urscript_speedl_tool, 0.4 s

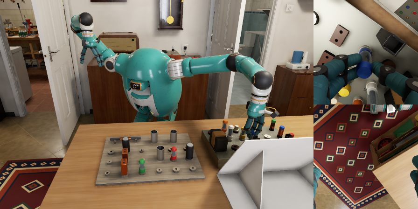R -380 295 1233, 0 100 0, 89 0 -46, 126, tips 0 -75 146, 12 74 147, -12 74 147. L 400 484 770, 2 100 1, -80 2 -60, 12, tips 0 15 145, 12 -13 146, -12 -15 146. Base. Camera 610, 0 41 91, 100 0 0

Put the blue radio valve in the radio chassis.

speedl(in_tool([0.000, 0.000, 0.000, 0.00, 0.00, 0.00]), a=5) # right
rq_move(0) # right
set_thumb([0.000, 0.000, 0.000]) # right
set_index([0.000, 0.000, 0.000]) # right
set_middle([0.000, 0.000, 0.000]) # right
speedl(in_tool([0.002, -0.001, 0.026, 0.00, 0.00, 0.00]), a=5) # left
rq_move(255) # left
set_thumb([0.000, -0.019, -0.012]) # left
set_index([0.000, 0.013, -0.009]) # left
set_middle([0.000, 0.013, -0.007]) # left
set_base([0.000, 0.000, 0.000])
